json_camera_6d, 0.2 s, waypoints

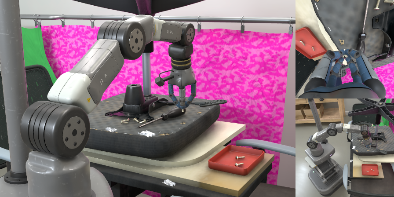R 108 16 1375, 7 89 46, 11 -47 88, 1, tips 0 -8 123, 8 0 124, 0 7 124, -7 0 123. Camera 533, -2 -97 -24
{"arm": {"position": [0.108, 0.016, 1.375], "rotation": [-0.992, 0.013, 0.129, 0.108, -0.465, 0.879], "gripper": 0.001, "thumb": [0.000, -0.008, 0.123], "index": [0.008, 0.000, 0.124], "middle": [0.000, 0.007, 0.124], "ring": [-0.007, 0.000, 0.123]}}

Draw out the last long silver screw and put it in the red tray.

{"arm": {"position": [0.109, 0.014, 1.374], "rotation": [-0.992, 0.012, 0.129, 0.108, -0.464, 0.879], "gripper": 0.000, "thumb": [0.000, 0.002, 0.118], "index": [-0.005, 0.000, 0.116], "middle": [0.000, -0.006, 0.116], "ring": [0.004, 0.000, 0.116]}}
